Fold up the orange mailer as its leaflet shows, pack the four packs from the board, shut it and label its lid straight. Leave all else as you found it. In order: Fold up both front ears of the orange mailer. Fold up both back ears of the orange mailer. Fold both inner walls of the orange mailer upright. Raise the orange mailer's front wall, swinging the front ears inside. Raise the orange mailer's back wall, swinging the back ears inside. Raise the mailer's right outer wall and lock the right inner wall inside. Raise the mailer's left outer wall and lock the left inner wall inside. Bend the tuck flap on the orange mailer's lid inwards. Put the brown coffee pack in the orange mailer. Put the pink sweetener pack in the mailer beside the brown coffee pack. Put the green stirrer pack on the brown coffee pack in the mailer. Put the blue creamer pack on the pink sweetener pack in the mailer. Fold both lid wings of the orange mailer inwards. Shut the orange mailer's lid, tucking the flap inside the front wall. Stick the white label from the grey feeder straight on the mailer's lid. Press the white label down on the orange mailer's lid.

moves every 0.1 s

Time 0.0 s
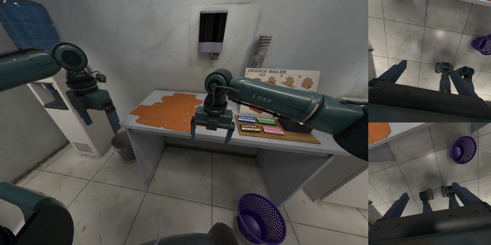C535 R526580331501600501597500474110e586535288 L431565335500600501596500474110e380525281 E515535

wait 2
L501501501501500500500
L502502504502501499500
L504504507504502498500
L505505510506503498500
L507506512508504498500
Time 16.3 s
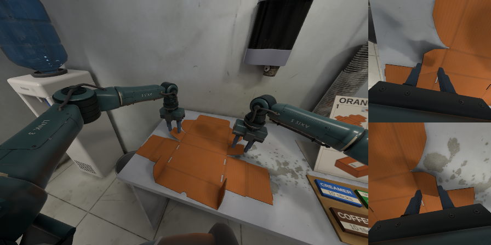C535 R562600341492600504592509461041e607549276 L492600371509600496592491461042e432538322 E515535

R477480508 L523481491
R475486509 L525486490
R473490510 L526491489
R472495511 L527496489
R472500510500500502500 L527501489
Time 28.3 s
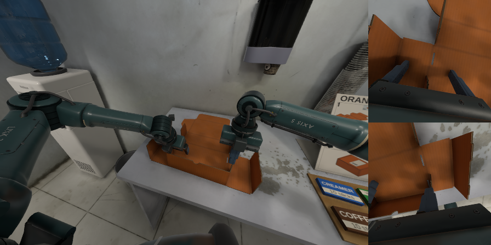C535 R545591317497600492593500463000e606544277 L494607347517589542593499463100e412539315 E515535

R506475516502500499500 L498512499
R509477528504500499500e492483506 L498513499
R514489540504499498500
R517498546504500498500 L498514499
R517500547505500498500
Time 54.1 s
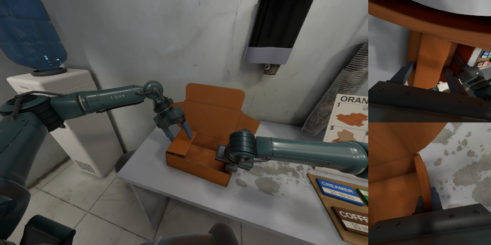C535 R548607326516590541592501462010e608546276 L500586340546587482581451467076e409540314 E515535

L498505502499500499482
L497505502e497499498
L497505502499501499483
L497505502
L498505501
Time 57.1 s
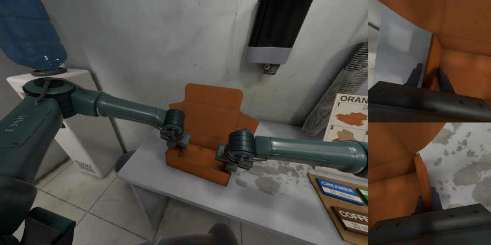C535 R548606326517590541592500461010e607546276 L494602347499591541590519461038e423532319 E515535

L496506509512501502496
hold
L497503504501499501496
L497502504500499501496
L497502504500499501496
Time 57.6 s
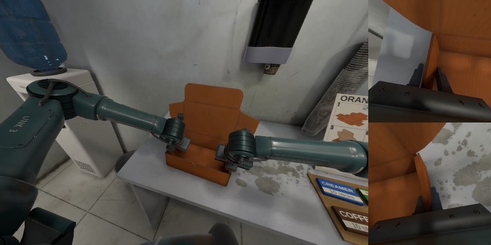C535 R548606326517590541592500461010e607546276 L494604348499585553589524463032e423533319 E515535

L497501504501499501496
L497501504501499502496
L497501504501499502496
hold
L497501504500499501496
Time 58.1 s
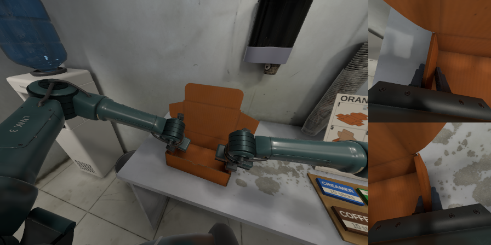C535 R548606326517590541592501461010e607546276 L494604348499585553589525463027e423533319 E515535

L498501504500499501505
hold
L498502504501499502505
hold
L498502504501499502505
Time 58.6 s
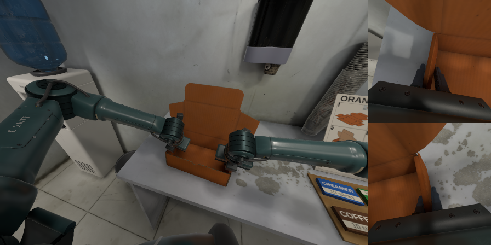C535 R548606326517590541592500461010e607546276 L494604348500585553590524463024e422533319 E515535

hold
hold
L498502503501499503505
hold
L498504503502499503508
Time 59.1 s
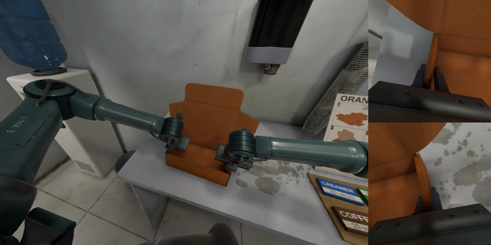C535 R548606326517590541592501461010e607546276 L494603348501585552590523462022e422533319 E515535

L498509503
L498512503501499504508
L498517503501499503508
L498521503500499503508
L497525503500498503508
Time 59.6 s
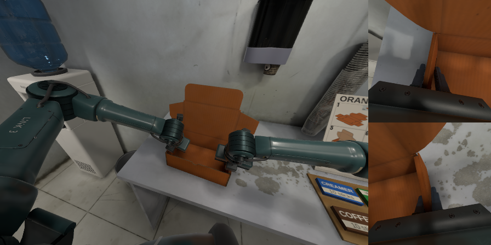C535 R548607326517590541592500461010e607546277 L494604349500584554589524462024e423534320 E515535

L497526503
L498525503500499502508
L498524503500500501508
L498523503501500501508
hold
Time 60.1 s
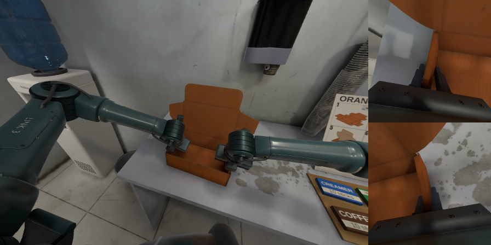C535 R548606327517590541592500461010e607547277 L493605349498585553590525463027e423534320 E515535

L499521503501500501508
hold
hold
L500502503501500500523
L501484501500500499500
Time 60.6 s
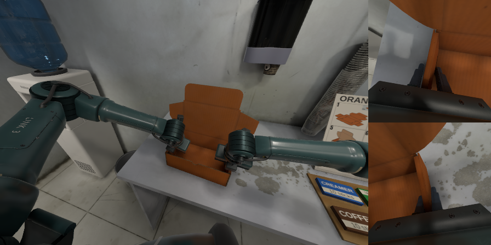C535 R548606326517590541592500461010e607546277 L493605349497586551590525463036e423534320 E515535

L502469497495500494500
L500462492489499490500
L499465490485498488500
L499464488485497488500
L498457483488492491500e484482488
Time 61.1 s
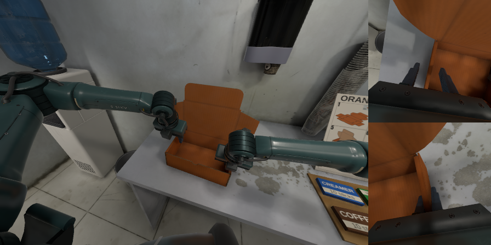C535 R548606326517590541592500461010e607546276 L493587344511593535593503463050e413528314 E515535

L498450478492486494500
L501446480493480496500
L504446486491475496500
L510445494491472495500
L514446500491472496500e523471499
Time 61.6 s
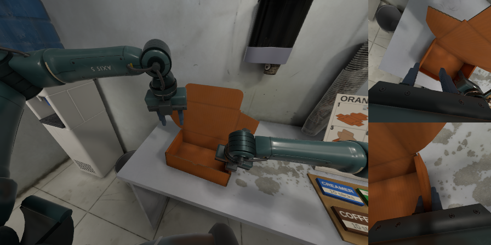C535 R548606326517590541592500461010e607546276 L494559335510596524599490499050e414515311 E515535

L516448506491471496500e528470499
L518453511491471497500
L520458516492471498500
L522461520493471498500
L522468522493471499500
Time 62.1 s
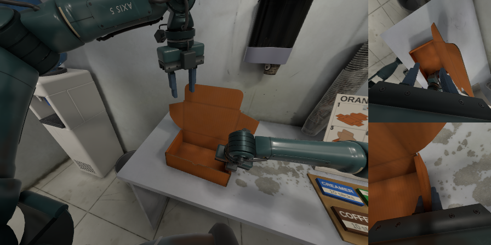C535 R548607326517590541592500461010e607546276 L503535340505599513585489551050e432502311 E515535

L521475523493471499500
L520483524493470500500
L518490524494471501500
L516506524495474502500
L515520524496477502490
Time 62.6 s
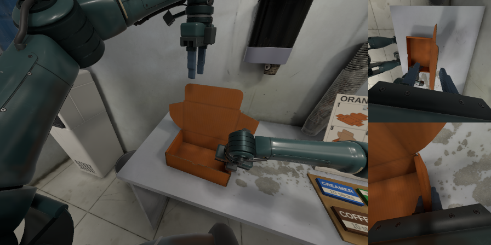C535 R548607326517590541592501461010e607546276 L513527352501600502549498587050e456500311 E515535

L509528517498486501500
L503528507
L500528502
L500527501500500500460
L501517501
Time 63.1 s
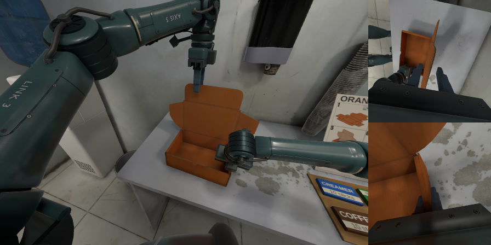C535 R548607326517590541592500461010e607546276 L516541355500600500537500593031e456506314 E515535

L500507502
hold
hold
hold
hold
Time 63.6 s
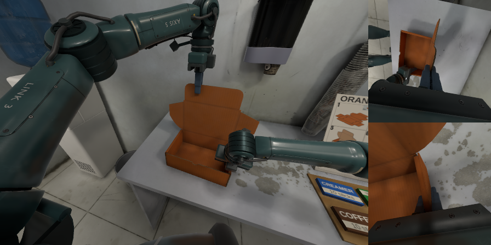C535 R548607326517590541592500461010e607546276 L515542355499600500538501593002e456507315 E515535

hold
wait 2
L503502506508500496500e487494498
L504503510516500493500
L505505512519500492500
L505506513520500492500
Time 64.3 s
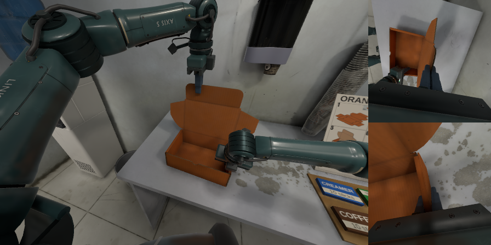C535 R548606326517590541592500461010e607546276 L517543358507598517538482591002e448504314 E515535

L506508514521500492500
L505510514520500492500
L505513514520499492500
L505514514520499492500
L505516514520500492500
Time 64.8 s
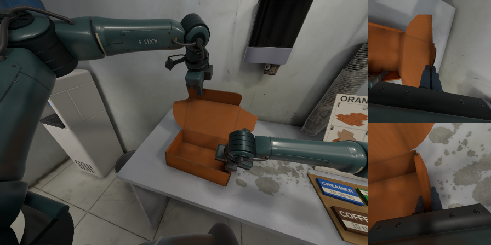C535 R548607326516590540592500461010e607546276 L519546364521584550532446578002e436504313 E515535

L505518514520500493500
L504519513519500493500
L504520513519499493500
L504522513519499493500e497511505
L504523512518499493500
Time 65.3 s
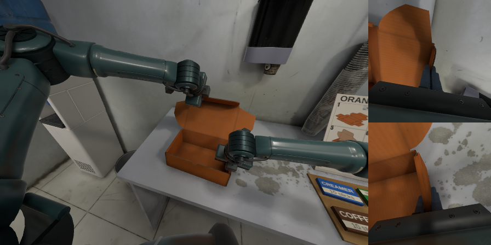C535 R548607326516590540592500461010e607546276 L521553369531559574522420555002e431509315 E515535

L503523512518499494500
L503523511517500494538
L502517507511500496500
hold
hold
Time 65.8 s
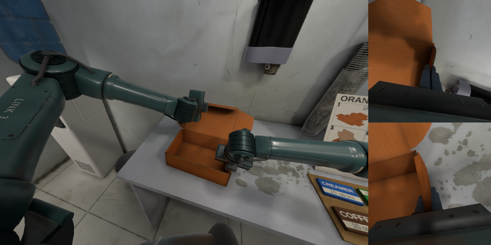C535 R548606326516590540592500461010e607546276 L523561373536533587512406531002e432518318 E515535

hold
hold
L500503503
hold
hold
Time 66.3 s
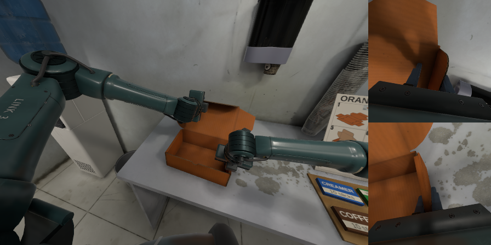C535 R548606326516590540592500461010e607546276 L523562373536534587513406531040e432518318 E515535

hold
L499501499
L494496485
L488490471
L485484464e484485490
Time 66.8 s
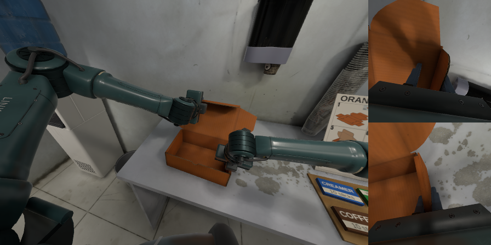C535 R548606326516590540592500461010e607546276 L519558365536534587513406531040e429517317 E515535

L485481463e485481488
L486477465
L487474467500499500500
L487473468
L488474470
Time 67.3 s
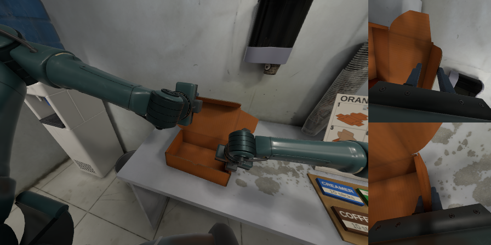C535 R548607326516590540592500461010e607546276 L512546346536534587513406531040e421508311 E515535

L492483481
hold
hold
hold
R502504502502500499530
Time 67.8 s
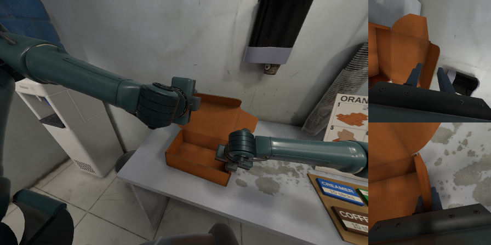C535 R548607326516590540592500461011e607546276 L510543342535534587513406531040e419505308 E515535

R502497503
R502496504
R501495502
R499485498
R498472495
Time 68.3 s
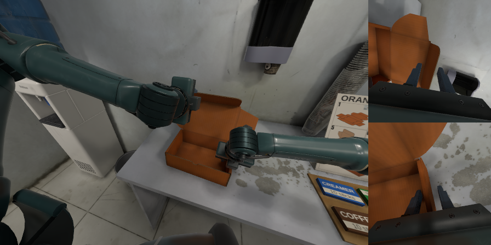C535 R547601326517589542592501461040e607544276 L510543342535534587513406531040e419505308 E515535

R497465493
R497464493
R497465493
R497467493 L498499499499501502500
R498476495 L489490492497504511500
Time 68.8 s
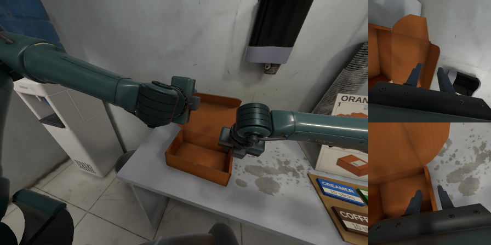C535 R546583322517589542592501461040e608535275 L509542342535536586516407532040e418505307 E515535

R499488498 L480481485494507521500
R500494500 L475481479492510526500e473481470
R500495501 L472487478490513527500e473487470
R500495500 L468493475490514526500
R499494500 L464496472490516526500
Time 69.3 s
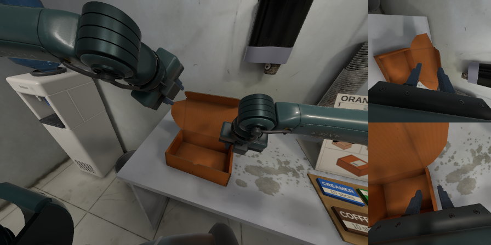C535 R546580322517589542592500461040e607532275 L496535332530560574557426536040e405498294 E515535

R500494500 L463500471490517525500
R500494500 L464502472489517524500
R500495500 L463504471488519523500
R500495500 L462506471488520522500
R500494501 L462508472488521521500
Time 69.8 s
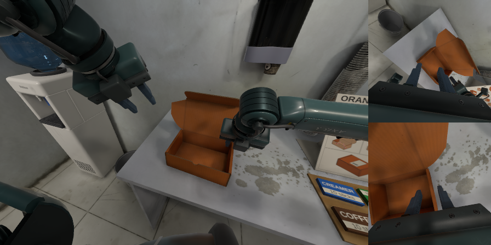C535 R546576322517589542592500461040e607531275 L475536316520584550593468517040e392505286 E515535

R500494500 L465508474487521520500
R500495500 L469508477486522518500e489511493
R500494500 L471509479485523517500
R500494500 L474511481485523515500
R500495500 L477511483487521513500
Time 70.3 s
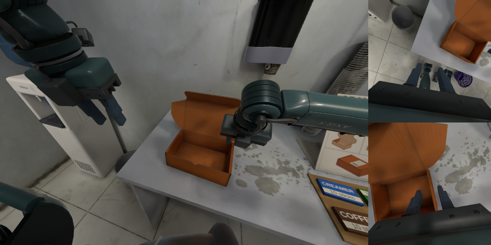C535 R546573322517589542592500461040e607529275 L460541304508597522598496481040e386512283 E515535

R500497500 L485508490491514508500
L494503496
hold
hold
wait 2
R500499500 L500500500
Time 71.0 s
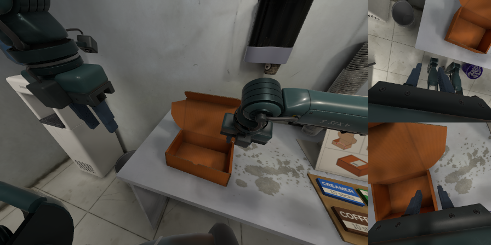C535 R546573322517589542592500461040e607529275 L457542302505598517596500474040e385514283 E515535

R500499499 L500499499
hold
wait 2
B499501499
B499507495
B499515489
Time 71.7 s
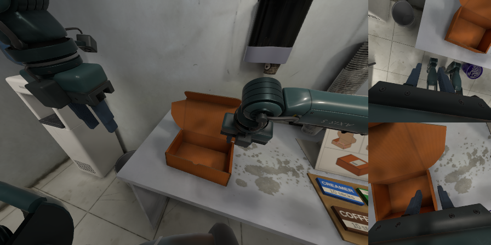C535 R546572321517589542592501461040e607529275 L457541302504598517596500474040e385514283 E515535

R500500500500499499500 B500523483
B499528478
R500500500500500500500 B499531475
B499532475
B499530478
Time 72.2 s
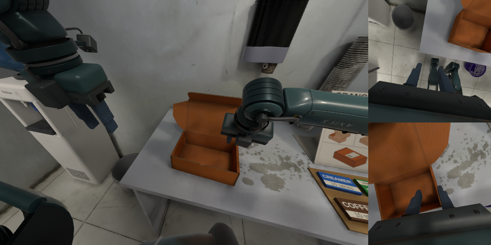C535 R546572321517589542592500462040e607529274 L457542302505598517596500474040e385514283 E515535

B499526480
B499519485
L501500500 B500511491
hold
hold
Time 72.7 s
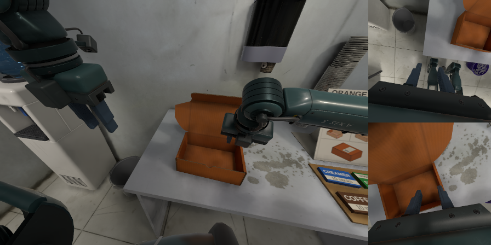C535 R546572321517589542592500462040e607529274 L457542302505598517596500474040e385514283 E515535

hold
hold
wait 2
E499500
E485501
E457502
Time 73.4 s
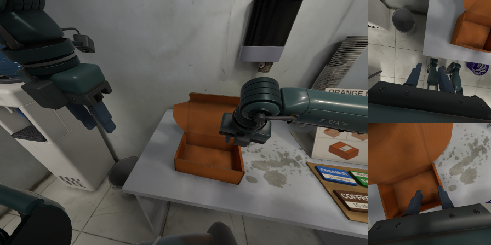C535 R543572323516589543593500464040e606529277 L455542301504598517597500476040e384514279 E513535

E421503
E390504
E370505
E366506
E378506
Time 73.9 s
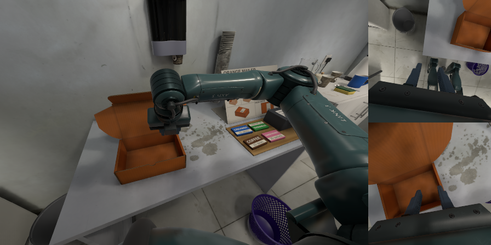C537 R490572331493589545599500515040e567528323 L424541268495598517596500528040e372514214 E484537

E407504
E443502
hold
hold
hold
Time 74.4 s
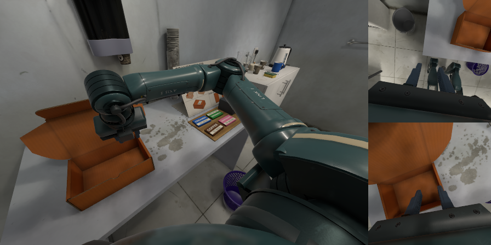C537 R457572322479589540589500546040e532528339 L414541241490598514582500557040e383513173 E465537

hold
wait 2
R513495508497511500536
R528490517493522501500
R543493526492527501500
R551500531493526500500
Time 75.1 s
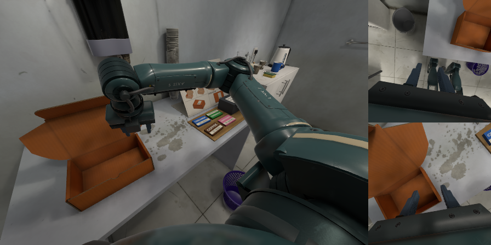C537 R464569326485591538596504528055e540528340 L414541241490598514582500557040e383513173 E465537

R556505534495524499500
R556507533496523499500
R556510533497521499500
R555511533498519499500
R555512533498518499500
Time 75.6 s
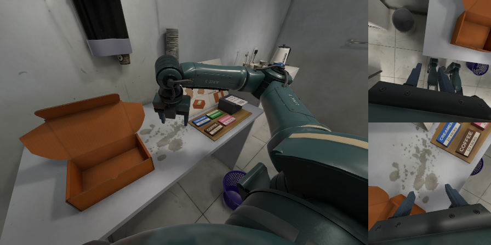C537 R496573345502594533598504483076e568534337 L414541241490598514582500557040e383513173 E465537

R555513533498519499500
R554514533499520499500
R554516533500522498500e534505482
R554518533500523498500
R553520532501523498500
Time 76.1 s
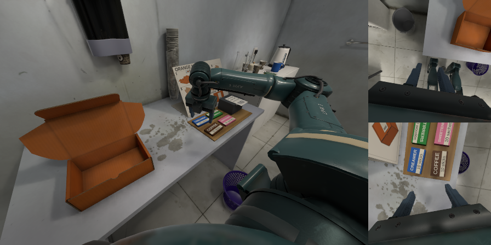C537 R525581362515595527585501448076e588538328 L414541241490598514582500557040e383513173 E465537

R549525529501522498500
R542527525502520497500
R526519516501513498500
R509507506501505499500
hold
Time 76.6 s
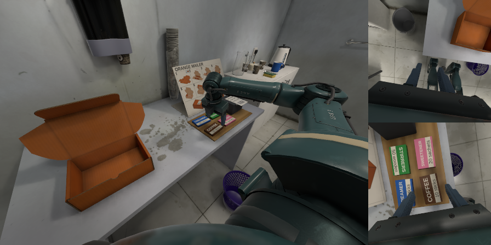C537 R542591372525594523568500426076e594541324 L414541241490598514582500557040e383513173 E465537

hold
R500500500
hold
hold
R499500501
hold
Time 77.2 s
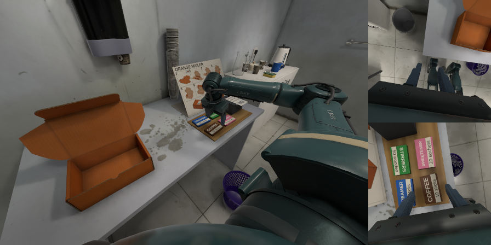C537 R542591372525594523568500426076e594541324 L414541241490598514582500557040e383513173 E465537

hold
hold
R500509500500500500506
R500518500
R500523500
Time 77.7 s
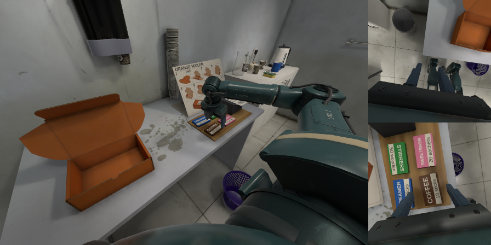C537 R542596372525594523568500426082e594541324 L414541241490598514582500557040e383513173 E465537

R500522500500499500500
R500522500
R500521500
R500514500
hold
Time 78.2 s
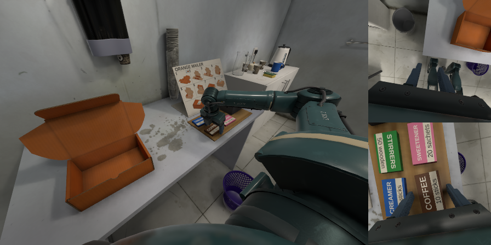C537 R542605372525594524568500427082e593544324 L414541241490598514582500557040e383513173 E465537

hold
R500499500500500500495
hold
R500500500
R500500500500500500495
